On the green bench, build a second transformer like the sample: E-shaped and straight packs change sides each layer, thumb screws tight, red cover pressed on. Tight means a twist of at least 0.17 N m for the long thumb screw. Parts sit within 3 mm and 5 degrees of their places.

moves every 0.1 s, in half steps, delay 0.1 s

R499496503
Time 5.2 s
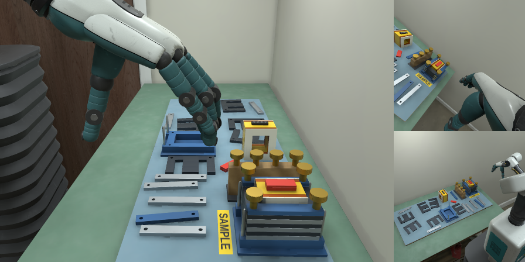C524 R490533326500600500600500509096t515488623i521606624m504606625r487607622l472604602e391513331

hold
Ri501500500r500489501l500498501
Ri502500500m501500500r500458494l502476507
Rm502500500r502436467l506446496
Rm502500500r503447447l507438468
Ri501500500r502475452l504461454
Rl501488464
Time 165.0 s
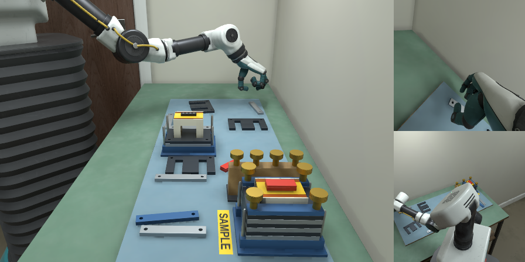C524 R550586523500600499599500515015t517526607i517568608m506543574r490540566l479539560e450540492

R498540490
R500530494
R499516498
hold
hold
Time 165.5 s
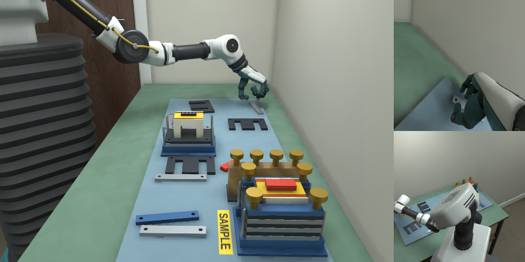C524 R550594522500600500599500514015t517526607i517568608m506543574r490540566l479539560e450540492

hold
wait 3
R496504499
R494518500
R494524500
R496516499
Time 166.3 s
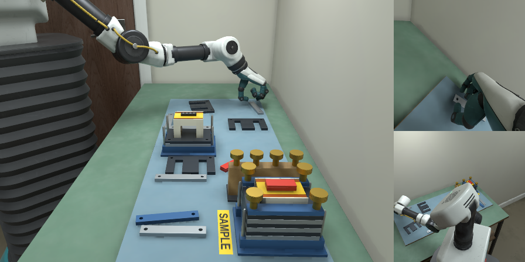C524 R550596522500600500599500514015t517526607i517568608m506543574r490540566l479539560e450540492

R498502501499500498500
R496498499
R496498499t501505500i501495500
hold
hold
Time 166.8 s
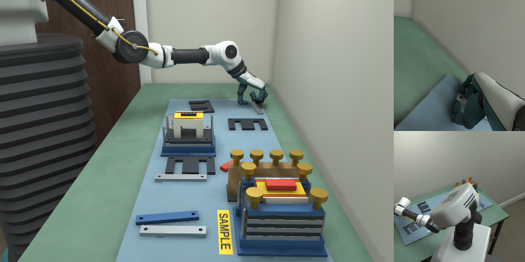C524 R550599522500600500599500514012t517528607i518566608m506543574r490540566l479539560e450540493

Ri500495500
Rt500501500i500495500
Rt500498500i499500500
R496498499t500505497i501494497m500500498r500500498l500500498
R496500499t502514493i503488492m500500497r500500497
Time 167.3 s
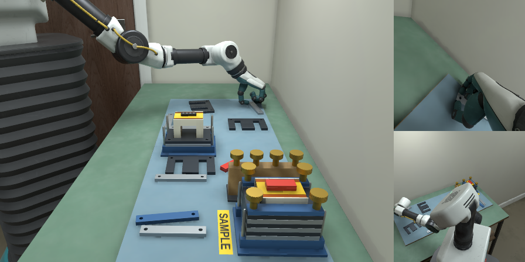C524 R550599522500600500599500514007t517530607i518561608m506543574r490540566l479539560e450540493

R498500501t502519490i504482489m500500497l501500497
Rm500500497r500500497l501501497
R496500501t501520490i503481489m500500497r500500497
Rt502520490m500500497r500500497l501500498
Rm500500497r500500497l500500498
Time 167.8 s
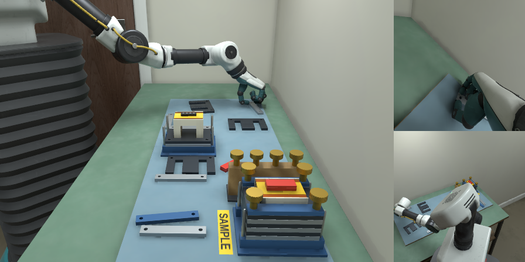C524 R550599522501600500599499514006t518531606i518561607m507543570r490540562l479540556e450540493

R498502501t502519489i504480488m500500497l500500498
Rm500500497r500501497l500500498
hold
Rm500500497r500501498l500501498
hold
